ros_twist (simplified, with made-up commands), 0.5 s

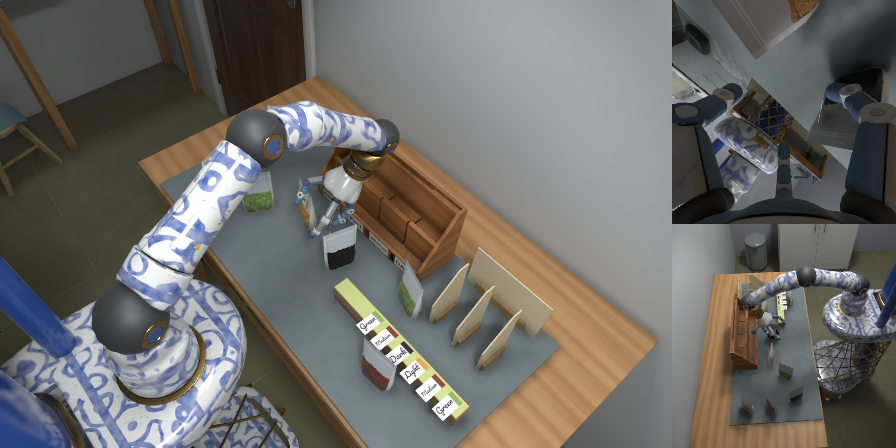R 505 92 147, -56 21 -80, 4 -96 -29, 102, tips 0 -59 146, 51 29 146, -51 30 147. Base. Camera 47 -488 1078, 41 46 -79, 74 -67 0

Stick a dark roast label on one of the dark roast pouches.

twist: {linear: {x: 0.013, y: -0.037, z: -0.008}, angular: {x: 0.00, y: 0.00, z: 0.00}}
gripper: {position: 0.102}
thumb: {thumb_x: 0.000, thumb_y: 0.000, thumb_z: 0.000}
index: {index_x: -0.001, index_y: 0.001, index_z: 0.002}
middle: {middle_x: 0.000, middle_y: 0.000, middle_z: 0.000}
cmd_vel: {linear: {x: 0.000, y: 0.000}, angular: {z: 0.000}}
